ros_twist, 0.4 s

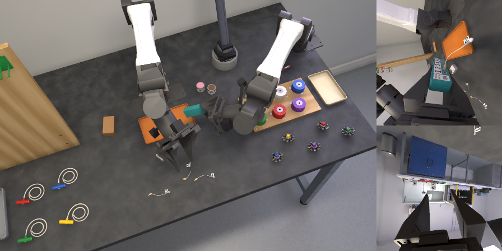R 419 -333 977, 84 21 -50, -38 89 -26, 52. L 258 -197 942, -51 -75 -43, 45 20 -87, 29. Camera 802 -421 1863, -48 14 -87, 38 92 -6

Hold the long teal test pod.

right_twist: {linear: {x: -0.002, y: -0.026, z: -0.132}, angular: {x: -0.83, y: 0.66, z: 0.57}}
right_gripper: {position: 0.037}
left_twist: {linear: {x: -0.004, y: 0.002, z: -0.004}, angular: {x: 0.03, y: 0.01, z: -0.02}}
left_gripper: {position: 0.019}
